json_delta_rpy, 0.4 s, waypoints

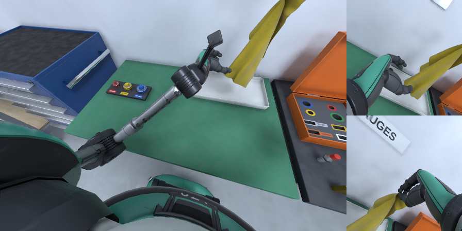R 619 -149 398, 57 3 -82, 82 4 57, 0, tips 15 32 123, 24 44 123, 6 41 122, -10 43 56, -22 42 51. L 554 -36 215, 53 -75 -39, -83 -55 -8, 61, tips 15 -8 124, 24 -85 126, 6 -85 126, -10 -40 66, -21 -39 60. Base. Head 16 49. Camera 135 21 467, 52 18 -83, 27 -96 -4

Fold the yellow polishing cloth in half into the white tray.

{"right": {"position": {"x": -0.1, "y": 0.5, "z": -0.2}, "thumb": {"thumb_x": 2.4, "thumb_y": 22.7, "thumb_z": -8.9}, "index": {"index_x": -5.3, "index_y": -9.8, "index_z": -4.8}, "middle": {"middle_x": -1.4, "middle_y": -7.5, "middle_z": -4.9}, "ring": {"ring_x": -0.5, "ring_y": -0.5, "ring_z": -0.4}, "little": {"little_x": 0.8, "little_y": -0.8, "little_z": 0.6}}, "left": {"position": {"x": 3.9, "y": -8.8, "z": -3.3}, "rotation": {"roll": -0.2, "pitch": 0.0, "yaw": 0.4}, "thumb": {"thumb_x": 0.0, "thumb_y": 0.2, "thumb_z": 0.0}, "index": {"index_x": 0.0, "index_y": 0.7, "index_z": 0.0}, "middle": {"middle_x": 0.0, "middle_y": 0.7, "middle_z": 0.1}, "ring": {"ring_x": -0.1, "ring_y": 0.5, "ring_z": 0.1}, "little": {"little_x": 0.3, "little_y": 0.0, "little_z": 0.1}}, "head": {"pan": -0.1, "tilt": 0.0}}
